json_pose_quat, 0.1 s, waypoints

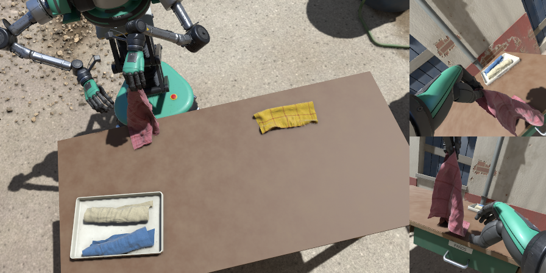R 465 -109 909, 51 50 -70, 81 0 59, 40, tips 15 19 124, 21 75 125, 4 74 125, -13 75 121, -28 76 109. L 536 36 1095, 39 -11 -91, -88 26 -41, 0, tips 15 -38 126, 20 -52 126, 4 -51 126, -13 -46 122, -27 -49 109. Base. Camera 1298 234 2154, -42 2 -91, 20 98 -7
{"right": {"position": [0.465, -0.109, 0.909], "rotation": [0.037, 0.591, 0.707, 0.387], "gripper": 0.040, "thumb": [0.015, 0.019, 0.124], "index": [0.021, 0.075, 0.125], "middle": [0.004, 0.074, 0.125], "ring": [-0.013, 0.075, 0.121], "little": [-0.028, 0.076, 0.109]}, "left": {"position": [0.536, 0.036, 1.095], "rotation": [0.125, -0.585, 0.784, -0.166], "gripper": 0.000, "thumb": [0.015, -0.038, 0.126], "index": [0.020, -0.052, 0.126], "middle": [0.004, -0.051, 0.126], "ring": [-0.013, -0.046, 0.122], "little": [-0.027, -0.049, 0.109]}, "base": [0.000, 0.000, 0.000]}

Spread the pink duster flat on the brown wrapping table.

{"right": {"position": [0.453, -0.075, 0.908], "rotation": [0.019, 0.660, 0.624, 0.417], "thumb": [0.015, 0.020, 0.124], "little": [-0.028, 0.077, 0.109]}, "left": {"rotation": [0.124, -0.583, 0.785, -0.171], "thumb": [0.016, -0.057, 0.119], "index": [0.020, -0.041, 0.122], "middle": [0.005, -0.046, 0.124]}}
